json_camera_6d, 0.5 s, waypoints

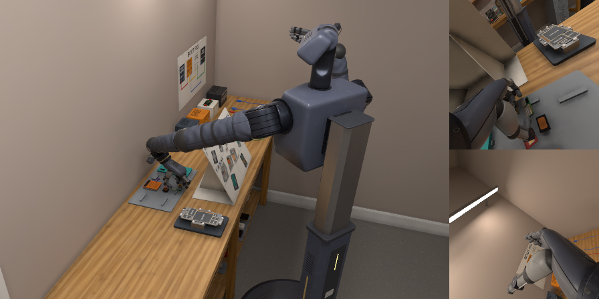R 312 -529 1950, -98 -18 2, 11 -54 84, 96, tips 15 -12 123, 21 106 124, 4 106 125, -13 107 122, -28 104 102. L -213 176 1924, -3 92 40, -98 -11 18, 31, tips 16 -15 108, 16 -79 109, 6 -43 74, -10 -41 66, -22 -39 60. Base. Camera 1135, 4 -87 -50
{"right": {"position": [0.312, -0.529, 1.950], "rotation": [0.139, -0.826, -0.546, 0.109, -0.535, 0.838], "gripper": 0.096, "thumb": [0.015, -0.012, 0.123], "index": [0.021, 0.106, 0.124], "middle": [0.004, 0.106, 0.125], "ring": [-0.013, 0.107, 0.122], "little": [-0.028, 0.104, 0.102]}, "left": {"position": [-0.213, 0.176, 1.924], "rotation": [-0.208, 0.388, -0.898, -0.978, -0.109, 0.180], "gripper": 0.031, "thumb": [0.016, -0.015, 0.108], "index": [0.016, -0.079, 0.109], "middle": [0.006, -0.043, 0.074], "ring": [-0.010, -0.041, 0.066], "little": [-0.022, -0.039, 0.060]}, "base": [0.000, 0.000, 0.000]}

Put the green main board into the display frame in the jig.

{"right": {"position": [0.312, -0.529, 1.950], "rotation": [0.141, -0.824, -0.548, 0.109, -0.537, 0.836], "gripper": 0.096, "thumb": [0.015, -0.012, 0.123], "index": [0.021, 0.106, 0.124], "middle": [0.004, 0.106, 0.125], "ring": [-0.013, 0.107, 0.122], "little": [-0.028, 0.104, 0.102]}, "left": {"position": [-0.212, 0.184, 1.928], "rotation": [-0.210, 0.387, -0.898, -0.978, -0.103, 0.184], "gripper": 0.029, "thumb": [0.016, -0.018, 0.107], "index": [0.016, -0.075, 0.108], "middle": [0.006, -0.043, 0.074], "ring": [-0.010, -0.041, 0.066], "little": [-0.021, -0.039, 0.060]}, "base": [0.000, 0.000, 0.000]}
